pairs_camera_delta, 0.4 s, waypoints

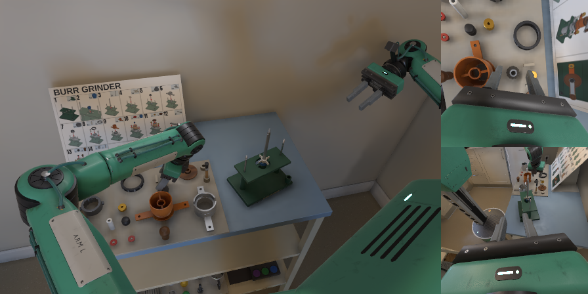R 401 -134 902, -77 64 0, -52 -63 58, 36. L -188 101 977, -48 60 64, 3 -72 70, 54. Base. Camera 841, 3 -70 -71

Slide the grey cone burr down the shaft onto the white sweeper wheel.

R: position x=+0 y=+0 z=+0 rotation rx=+0.0 ry=+0.1 rz=-0.1 | L: position x=-2 y=+30 z=+32 | base forward=+0 left=+0 turn_left=+0.0
